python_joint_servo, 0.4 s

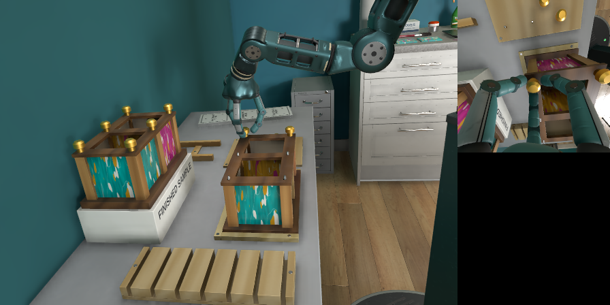R joints -60 18 88 -26 -75 -139, 346 365 158, -1 -1 -100, -95 -32 1, 29, tips 0 -23 152, 20 11 152, -20 11 153. Torso joints 833. Base. Camera -560 735 525, 86 -30 -40, -37 -92 -11
arm.servo_j([-1.042, 0.307, 1.536, -0.446, -1.314, -2.434])
arm.gripper.move(0.029)
arm.move_thumb(0.000, -0.023, 0.152)
arm.move_index(0.020, 0.011, 0.152)
arm.move_middle(-0.020, 0.011, 0.153)
torso.move(0.833)
base.move(0.000, 0.000, 0.000)

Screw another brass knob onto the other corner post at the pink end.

arm.servo_j([-1.052, 0.317, 1.518, -0.496, -1.347, -2.339])
arm.gripper.move(0.010)
arm.move_thumb(0.000, -0.014, 0.150)
arm.move_index(0.009, 0.005, 0.149)
arm.move_middle(-0.009, 0.005, 0.149)
